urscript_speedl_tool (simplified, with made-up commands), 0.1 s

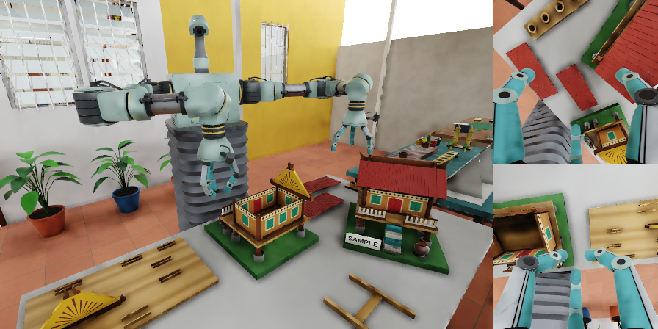R -86 285 613, 1 100 1, -100 1 0, 31, tips 0 -24 147, 21 12 147, -20 12 147. L 423 268 958, 0 100 0, 61 0 -79, 134, tips 0 75 147, 65 -38 147, -65 -37 147. Base. Camera 530, -1 33 94, 100 2 0

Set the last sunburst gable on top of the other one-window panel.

right: speedl(in_tool([0.150, 0.188, 0.045, 0.02, -0.01, 0.59]), a=5)
right: rq_move(198)
right: set_thumb([0.000, 0.000, 0.000])
right: set_index([0.000, 0.000, 0.000])
right: set_middle([0.000, 0.000, 0.000])
left: speedl(in_tool([0.000, 0.000, 0.000, 0.00, 0.00, 0.00]), a=5)
left: rq_move(14)
left: set_thumb([0.000, 0.000, 0.000])
left: set_index([0.000, 0.000, 0.000])
left: set_middle([0.000, 0.000, 0.000])
set_base([0.000, 0.000, 0.00])
